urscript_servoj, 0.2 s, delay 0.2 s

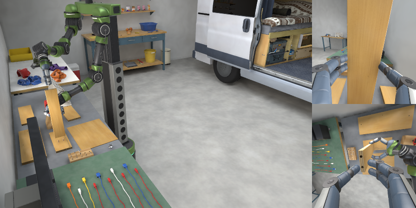R joints -43 62 47 28 -62 146, 622 367 469, 7 24 -97, -27 -93 -25, 17, tips 0 -18 145, 12 17 147, -12 17 147. L joints -6 9 66 -106 -44 -158, 624 375 241, 25 97 0, 97 -25 0, 66, tips 0 40 144, 12 -43 146, -12 -43 146. Torso joints 750. Base. Camera 1205 1968 1045, -63 -64 -43, -71 70 -1
servoj([-0.7478, 1.0904, 0.8150, 0.4958, -1.0780, 2.5516]) # right
rq_move(220) # right
set_thumb([0.000, -0.018, 0.145]) # right
set_index([0.012, 0.017, 0.147]) # right
set_middle([-0.012, 0.017, 0.147]) # right
servoj([-0.1102, 0.1627, 1.1471, -1.8521, -0.7681, -2.7577]) # left
rq_move(122) # left
set_thumb([0.000, 0.040, 0.144]) # left
set_index([0.012, -0.043, 0.146]) # left
set_middle([-0.012, -0.043, 0.146]) # left
set_torso([0.750])
set_base([0.000, 0.000, 0.0000])

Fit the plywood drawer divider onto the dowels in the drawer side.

servoj([-0.7478, 1.0901, 0.8158, 0.4959, -1.0782, 2.5515]) # right
servoj([-0.1157, 0.2118, 1.0249, -1.9092, -0.8216, -2.6779]) # left
rq_move(152) # left
set_thumb([0.000, -0.007, 0.125]) # left
set_index([0.012, -0.001, 0.134]) # left
set_middle([-0.012, 0.000, 0.134]) # left
set_base([0.000, 0.000, -0.0001])
